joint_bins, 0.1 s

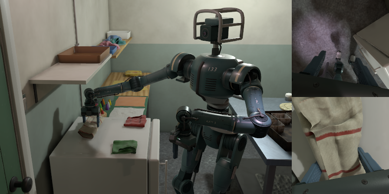R joints 51 47 -34 40 -125 86 -65, 510 -556 25, 0 0 -100, -73 68 0, 74. L joints 65 42 -66 96 72 -98 50, 483 215 123, 0 0 -100, 3 -100 0, 67. Torso joints 469. Base. Camera 1286 964 773, -59 -74 -32, -78 63 0

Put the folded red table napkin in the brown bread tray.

128 128 128 129 128 129 128 169 128 128 128 128 128 128 128 155 128 128 128 128
